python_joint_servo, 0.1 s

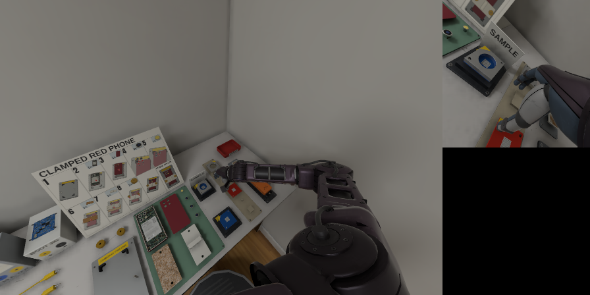R joints 35 61 -66 109 28 -48 53, 463 -226 48, 1 0 -100, 99 16 1, 68, tips 12 -1 104, 20 79 105, 6 79 105, -8 34 55, -18 33 50. Torso joints 753. Base. Head -28 44. Camera 123 -42 657, 63 -34 -70, -47 -88 0
arm.servo_j([0.615, 1.056, -1.148, 1.901, 0.482, -0.835, 0.925])
arm.gripper.move(0.068)
arm.move_thumb(0.012, -0.001, 0.104)
arm.move_index(0.020, 0.079, 0.105)
arm.move_middle(0.006, 0.079, 0.105)
arm.move_ring(-0.008, 0.034, 0.055)
arm.move_little(-0.018, 0.033, 0.050)
torso.move(0.753)
base.move(0.000, 0.000, 0.000)
head.move(-0.492, 0.773)

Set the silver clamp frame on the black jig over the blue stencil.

arm.servo_j([0.738, 0.966, -1.167, 1.665, 0.653, -0.776, 0.734])
arm.move_middle(0.005, 0.079, 0.105)
arm.move_little(-0.018, 0.033, 0.049)
